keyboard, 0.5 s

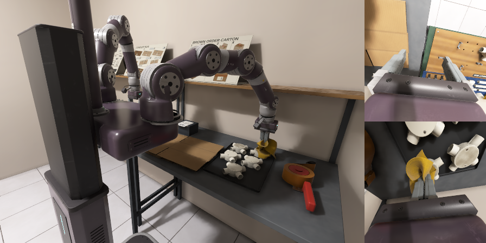R 431 356 811, 14 97 17, -77 0 64, 7. L -296 269 1086, 0 100 0, -77 0 64, 94. Base. Camera 456, 1 30 95, 100 -2 0

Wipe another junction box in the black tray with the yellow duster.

R> d6 f45 s5 i1 l1 x1 L> a1
